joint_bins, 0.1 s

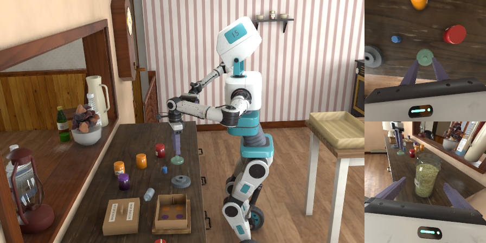R joints -66 113 47 118 -3 20 -97, 459 -102 104, 31 87 -37, 94 -34 0, 128. L joints 130 84 -123 108 -84 95 -132, 378 451 70, 0 0 -100, 43 -90 0, 46. Torso joints 351. Base. Camera 8 2053 837, 19 -92 -35, -98 -18 -5

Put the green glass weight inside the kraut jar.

128 128 128 128 128 128 128 255 124 129 127 129 126 124 128 92 128 128 128 128
